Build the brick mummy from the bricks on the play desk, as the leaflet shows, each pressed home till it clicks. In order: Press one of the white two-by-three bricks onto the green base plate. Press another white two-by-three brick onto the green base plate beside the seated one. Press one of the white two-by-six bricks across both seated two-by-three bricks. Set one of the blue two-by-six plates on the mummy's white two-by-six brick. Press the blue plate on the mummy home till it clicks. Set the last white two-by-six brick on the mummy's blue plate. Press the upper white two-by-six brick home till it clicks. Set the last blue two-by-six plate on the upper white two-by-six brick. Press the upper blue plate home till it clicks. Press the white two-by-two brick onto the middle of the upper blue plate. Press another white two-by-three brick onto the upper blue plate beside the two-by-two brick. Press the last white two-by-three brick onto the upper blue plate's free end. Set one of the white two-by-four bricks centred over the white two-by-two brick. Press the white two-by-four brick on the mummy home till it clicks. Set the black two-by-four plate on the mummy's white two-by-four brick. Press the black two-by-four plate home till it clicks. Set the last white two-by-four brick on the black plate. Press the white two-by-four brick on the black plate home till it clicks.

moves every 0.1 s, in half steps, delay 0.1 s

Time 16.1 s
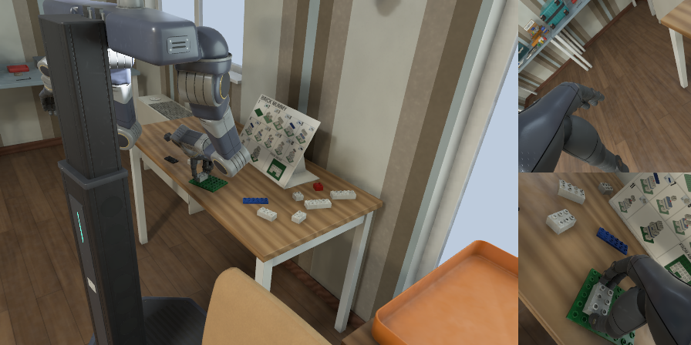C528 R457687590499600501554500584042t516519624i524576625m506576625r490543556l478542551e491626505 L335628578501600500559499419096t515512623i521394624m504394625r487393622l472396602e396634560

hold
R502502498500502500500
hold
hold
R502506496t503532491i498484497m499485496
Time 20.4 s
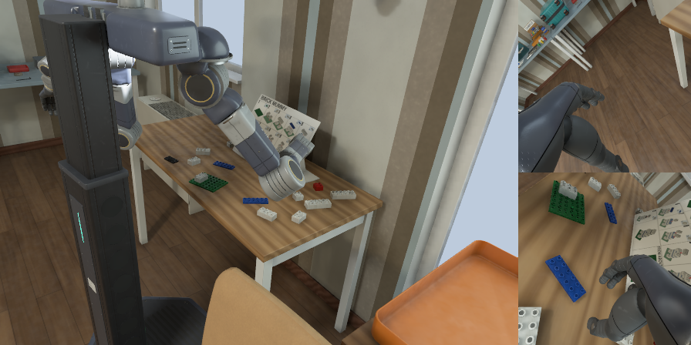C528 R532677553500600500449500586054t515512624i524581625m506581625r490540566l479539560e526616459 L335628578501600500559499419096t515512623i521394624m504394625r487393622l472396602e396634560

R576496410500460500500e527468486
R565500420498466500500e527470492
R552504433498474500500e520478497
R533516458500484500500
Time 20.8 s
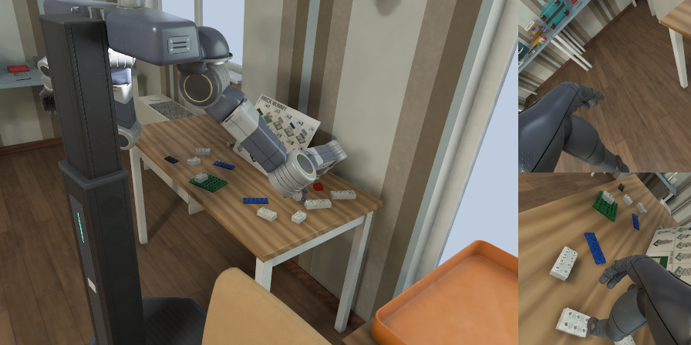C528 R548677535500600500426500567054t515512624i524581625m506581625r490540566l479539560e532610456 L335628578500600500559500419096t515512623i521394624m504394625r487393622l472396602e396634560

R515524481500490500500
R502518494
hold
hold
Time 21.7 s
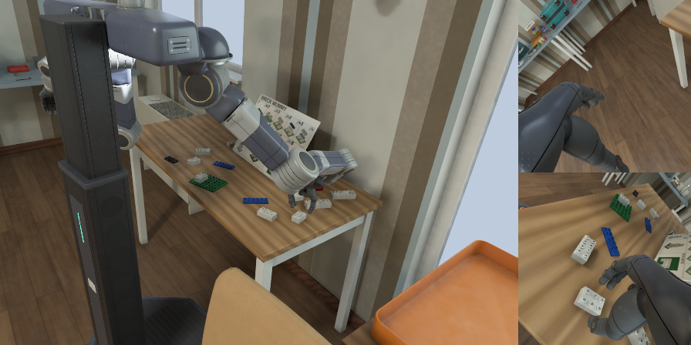C528 R552681529500600500420500560047t515516624i524578625m506578625r490540566l479539560e533610457 L335628578500600500559500419096t515512623i521394624m504394625r487393622l472396602e396634560

R492514504500500498500t500512498i499494499m500494499r500500498l500501498
R494524502t500502500i500498500m500498500r499500500l500500499
R496532500t501511498i500493499m500494499r500500498l500500498
R500526498t500495502i501502501m500502501r500500501l501500501
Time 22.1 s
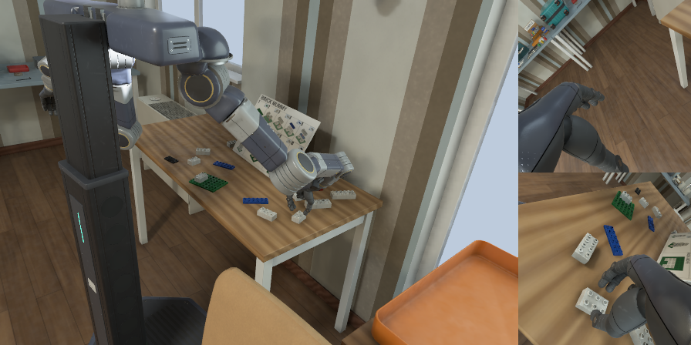C528 R551685530501600500420500560034t515524623i523572625m506573625r490540565l478539559e532611458 L335628578500600500559500419096t515512623i521394624m504394625r487393622l472396602e396634560

R500516498t500495501
Ri500504501m500503501
R498502500
hold
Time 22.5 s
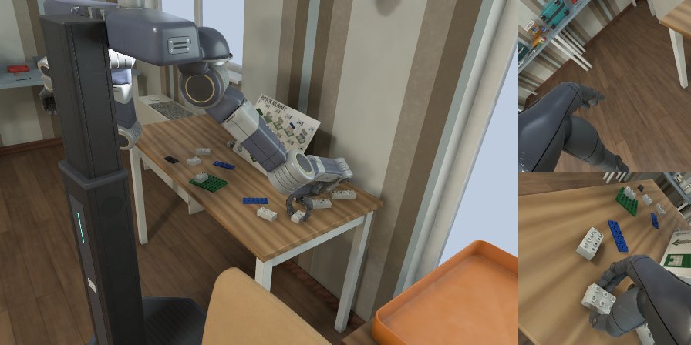C528 R551690530500600500420500560040t515520624i524574626m506575625r490540566l479539560e531612460 L335628578500600500559500419096t515512623i521394624m504394625r487393622l472396602e396634560

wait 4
R496498500
hold
R498498498
hold
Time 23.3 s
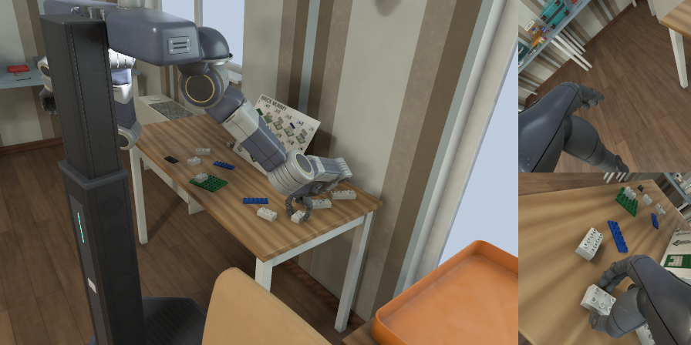C528 R551690530500600500420500560041t515519624i524575626m506575625r490540566l479539560e531612460 L335628578500600500559500419096t515512623i521394624m504394625r487393622l472396602e396634560

hold
Rt500509500i500490500m500491500
Rt500512500i500487500m500488500
Rt500512500i500491500m500488500
Rt500501499i500497499m500499499
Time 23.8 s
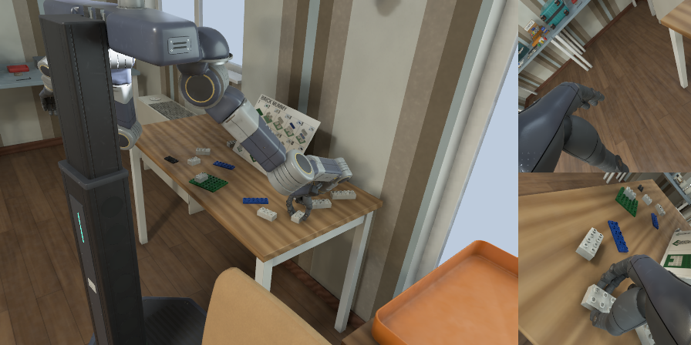C528 R551690530500600500420500560029t515524625i524568626m506568626r490540566l479539560e531612460 L335628578500600500559500419096t515512623i521394624m504394625r487393622l472396602e396634560

Rt501510497i499494497m500497497r500500499l500500499
Rt501519494i498490497m500493496r500500497l500500497
Rt502525492i498488496m499490496
Rr500500497l501500497
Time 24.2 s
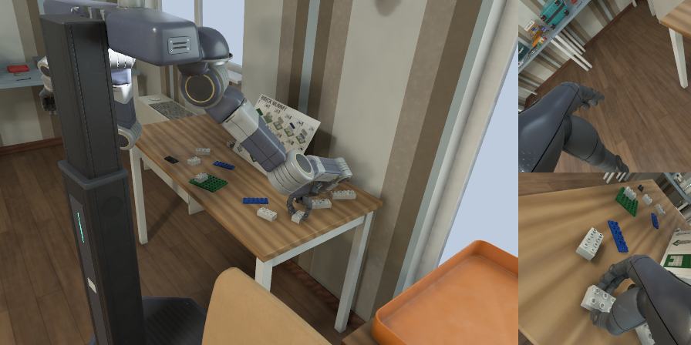C528 R551690530501600500420500560027t515525624i524566625m507567625r490540565l479539559e531612460 L335628578500600500559500419096t515512623i521394624m504394625r487393622l472396602e396634560

Rt503523493i499487496m499489496r500500497l501501498
Rl501501498
Rr500500497l500500498
hold
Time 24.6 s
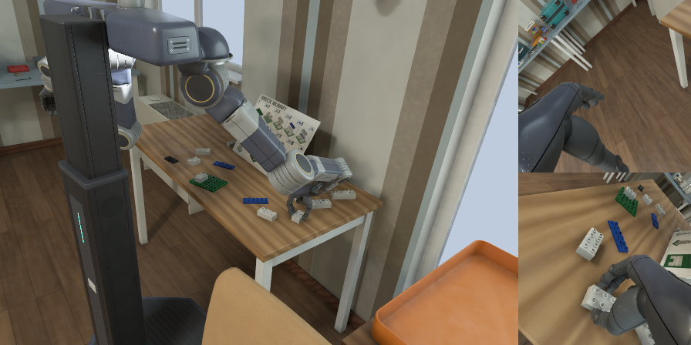C528 R551690530500600500420500560026t515526624i524566625m506567625r490540560l479540555e531612460 L335628578500600500559500419096t515512623i521394624m504394625r487393622l472396602e396634560

Rr500501497l500500498
R498484498
R498456500e511486483
R477446515r499501498l500501498
R436460538
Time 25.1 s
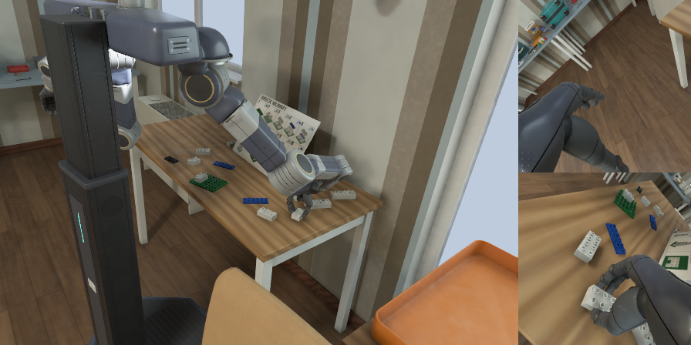C528 R551685530501600500420500560026t515526624i524566625m506567625r490541558l479540553e532611458 L335628578500600500559500419096t515512623i521394624m504394625r487393622l472396602e396634561

R404478558
R392492568500498500500r500502499l500501499e487516521
R390498569e492514532
R390500567500498500500e490516537
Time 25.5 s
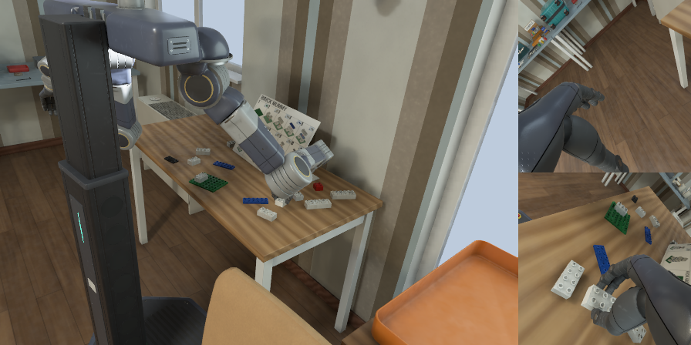C528 R533680541501600500420501560026t515526624i524566625m506567625r490542556l478541551e529614459 L335628578500600500559500419096t515512623i521394624m504394625r487393622l472396602e396634560

R390502567e489516545
R390502567502498500500e489512553
R390502567e488510561
R390500567e488508567
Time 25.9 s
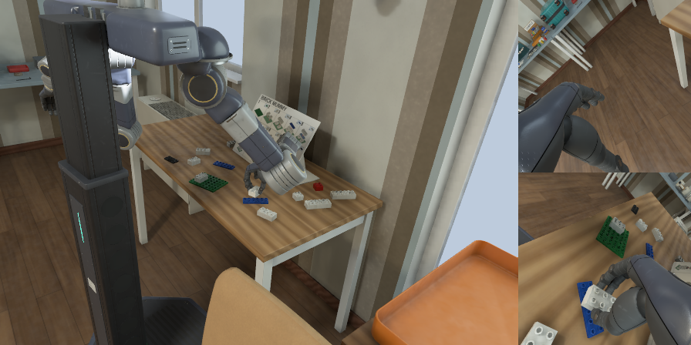C528 R509680556501600499419501559026t515526624i524566625m506567625r490543556l478542551e527617469 L335628578500600500559500419096t515512623i521394624m504394625r487393622l472396602e396634560

R392502568500498500500e485504575
R394502566e481500581
R400502562502498502500e477498577
R413504555e474496571
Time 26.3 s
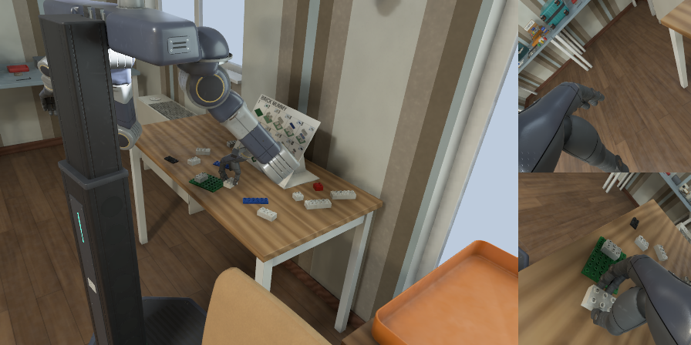C528 R485681571501600499418501558026t515526624i524566625m506567625r490543556l478542551e524617485 L335628578500600500559499419096t515512623i521394624m504394625r487393622l472396602e396634560

R435510540502500500500
R462520524
R483520509
R496510500
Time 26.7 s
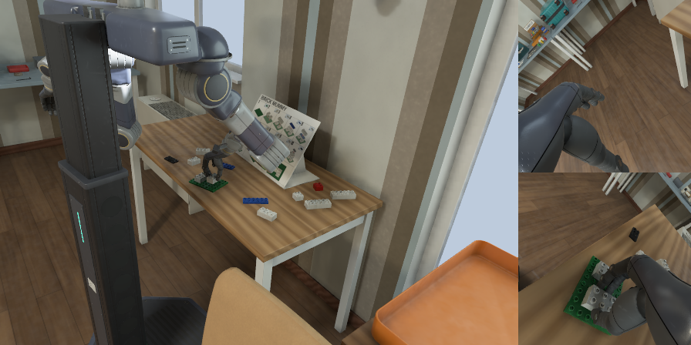C528 R470684581500600499418501557026t515526624i524566625m506567625r490543556l478542551e518617498 L335628578501600500559499419096t515512623i521394624m504394625r487393622l472396602e396634560

hold
hold
Ri498487496m500490497
hold
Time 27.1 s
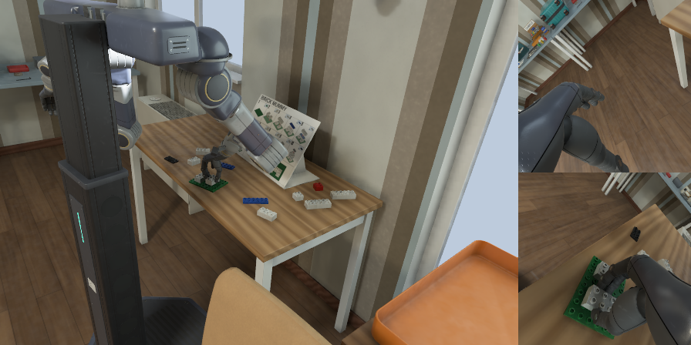C528 R469685581500600500418500557026t515526624i524566625m506567625r490543556l478542551e518617498 L335628578501600500559499419096t515512623i521394624m504394625r487393622l472396602e396634560

R502500498
R504502498
R506506498498500500500
R504508498
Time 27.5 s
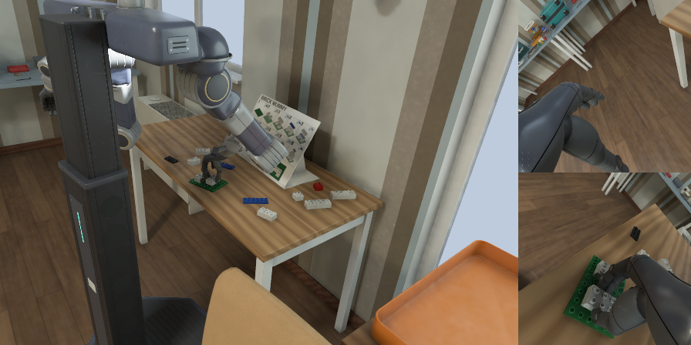C528 R470685581500600500418500557026t515526624i524566625m506567625r490543556l478542551e518617498 L335628578501600500559499419096t515512623i521394624m504394625r487393622l472396602e396634560

R500508498
R500506498
R500504500
hold
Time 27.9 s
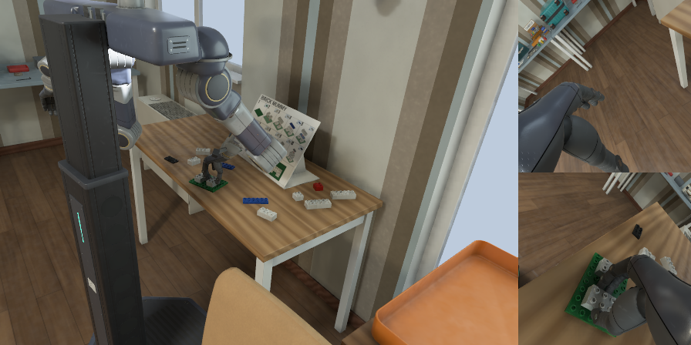C528 R470687581500600499418501557026t515525624i524566625m506567625r490543556l478542551e517617498 L335628578501600500559499419096t515512623i521394624m504394625r487393622l472396602e396634560

hold
hold
R500506498t504531489i497483495m499486495
R500510496t504533487i497482494m499485494
R500514496
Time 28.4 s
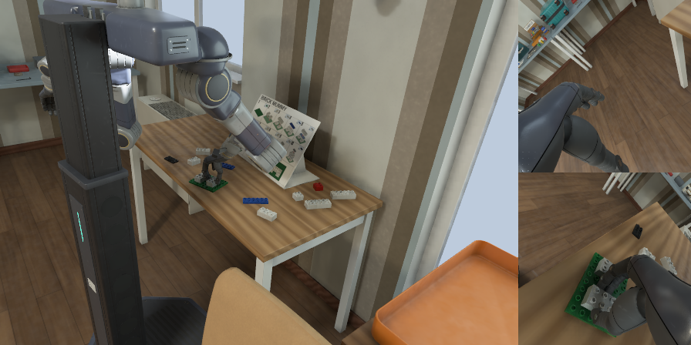C528 R470687581500600499418501557026t516525624i524566625m506566625r490543556l478542551e517617499 L335628578501600500559499419096t515512623i521394624m504394625r487393622l472396602e396634560

R500520494t504534487
R500522494
R502524494
R500522494t503533488
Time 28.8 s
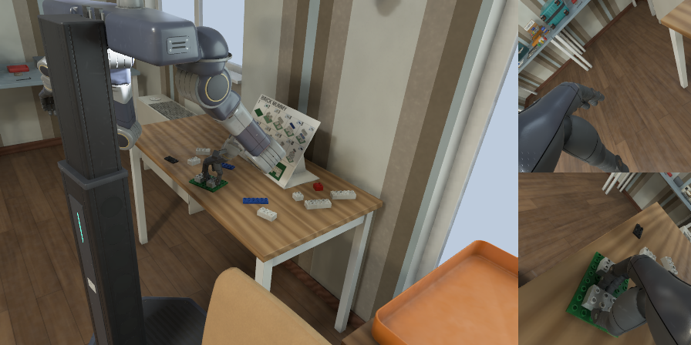C528 R470688581500600499418500557025t515526624i523566625m506566625r490543556l478542551e516618498 L335628578501600500559499419096t515512623i521394624m504394625r487393622l472396602e396634560

hold
hold
R500514496t502526492i499487496m500489496
R500508496t501509498i500495499m500496499
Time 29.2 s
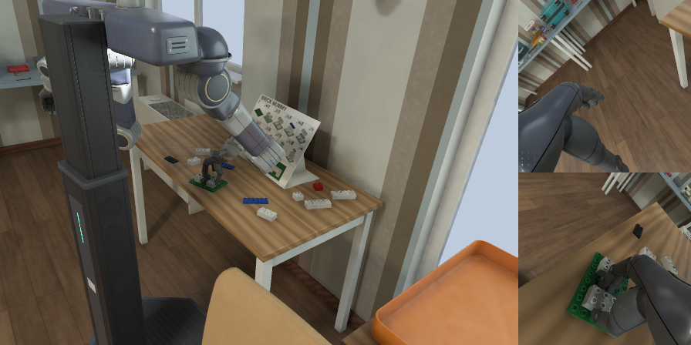C528 R470689581500600500418500557025t515525624i523566625m506566625r490543556l478542551e516618498 L335628578501600500559500419096t515512623i521394624m504394625r487393622l472396602e396634560

R500504498t500499500i500501500m500501500
R500500498t500498500i499502500m500502500
Rt500497500i499503500m500503500
Rt500497500i500504500m500504500
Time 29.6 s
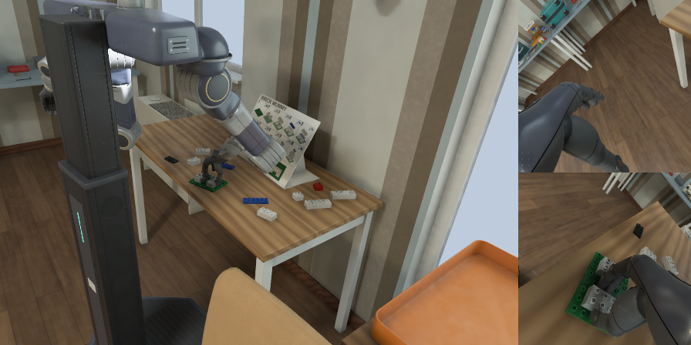C528 R470688581500600499418501557030t515523624i523568625m506568625r490543556l478542551e516618499 L335628578501600500559499419096t515512623i521394624m504394625r487393622l472396602e396634560

R500498498i500505500m500504500r500498504l500498504
Rt500499500l500499503
Ri500502500r500498507l501498506
Rr500500504l501499503
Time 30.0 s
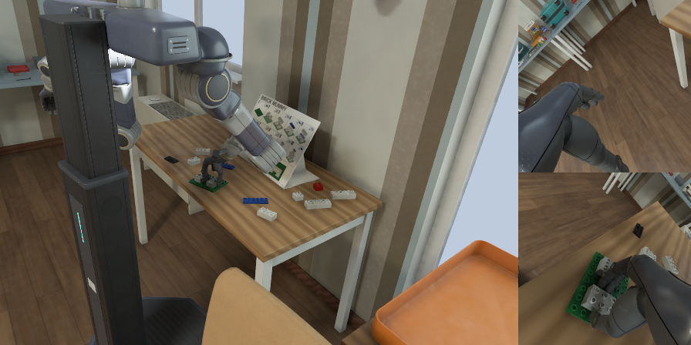C528 R470688581500600499418501557037t515520624i523573625m506572625r490541559l478540554e516618499 L335628578501600500559499419096t515512623i521394624m504394625r487393622l472396602e396634561

Rr500500502l500500502
Rr500500502l500500502
Rl501499503
Rr500500502
R502486496500502500500t500492500i500508500m500509500r500500502l500500502 L495498510500504500500
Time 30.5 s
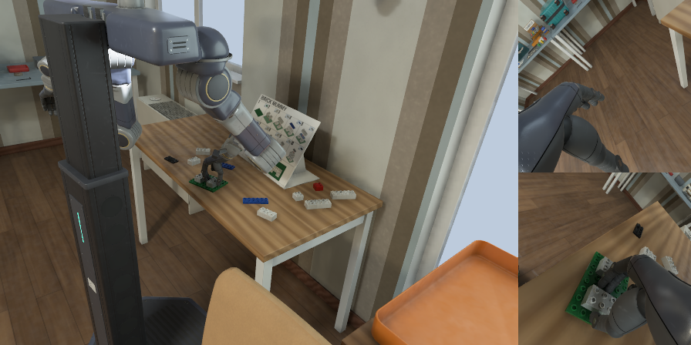C528 R470688581500600499418501557037t515520624i523573625m506572625r490541564l479539558e516618499 L335628578501600500559499419096t515512623i521394624m504394625r487393622l472396602e396634560

R504462494e518490493 L490498531500510500500
R529456482500510500500t500494500r500499501e530492470 L482502559502518500500
R569468458500522500500e532504430 L475508587502530500500
R596482442500532500500e524516399 L470510604500538502500
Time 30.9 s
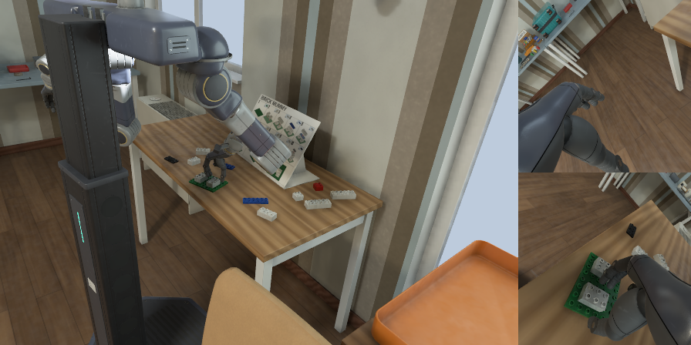C528 R475682579500600499421501562052t515513624i523580625m506581625r490540566l478539560e520617495 L332629588501600500551500414096t515512623i521394624m504394625r487393622l472396602e394633565

R604488436500538500500e511518390 L469510610500544502500
R606492434500542500500e499518392 L467510612502548500500
R606494434500546500500e486514397 L467510614502552500500
R606496436500546500500e478510406 L473512617502556502500
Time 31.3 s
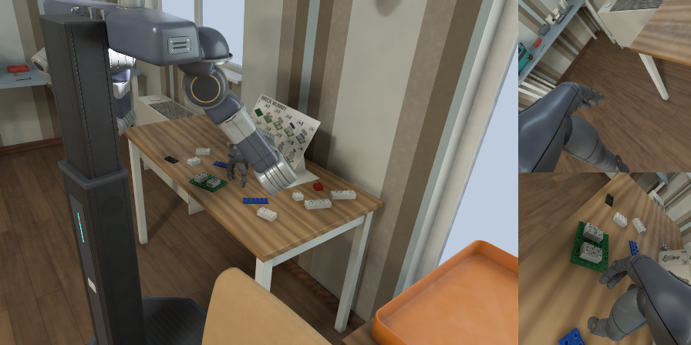C528 R498679565500600500443500582053t515513624i523581625m506581625r490540566l478539560e523620472 L325631613501600499518499402096t515512623i521394624m504394625r487393622l472396602e386627576

R608496436500546500500e473508418 L485514617502558502500
R608496436500546500500e474504428 L505514615504558500500
R608496434498544498500 L529516610504560500500
R608496434498538498500 L556516600502560500500
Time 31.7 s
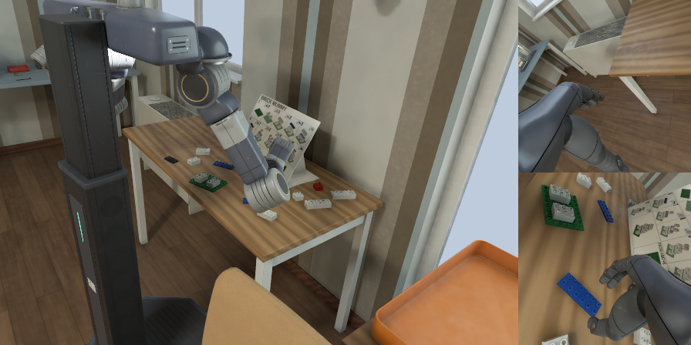C528 R521678552500600500475500597053t515513624i523581625m506581625r490540566l478539560e517622453 L324635639501600499475500403096t515512623i521394624m504394625r487393622l472396602e376617587

R610496435500532500500 L579516583502560500500
R610496437500522500500 L598514562504560500500
R608496436500510500500 L610514543502558500500
R608496434e533470484 L614512531502556500500
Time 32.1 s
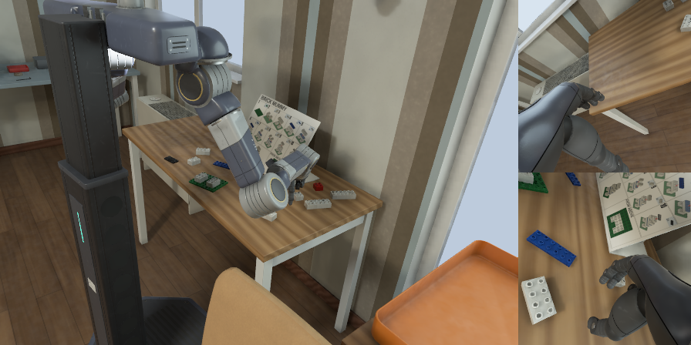C528 R545677538500600500495500600053t515513624i523581625m506581625r490540566l478539560e515621444 L342639656500600500434500424096t515512623i521394624m504394625r487393622l472396602e376611593

R606494434e537468490 L619512521502554500500
R606494436e536470498 L617512515500550500500
R604496438e538472508 L615510515500546498500
R598498442e537472514 L607510515500540498500
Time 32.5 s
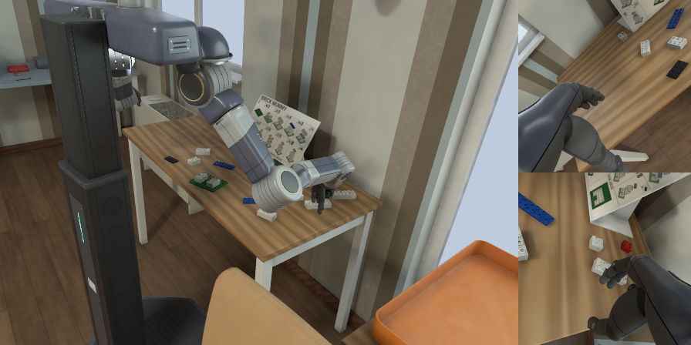C528 R569676525500600500496500600053t515513624i523581625m506581625r490540566l478539560e522614441 L368642661499600500410499456096t515512623i521394624m504394625r487393622l472396602e384612595

R585500449e535474518 L593510514500532498500
R560508464 L572508510500522500500
R531522480 L552506507502516500500
R511524491 L532504502502510498500
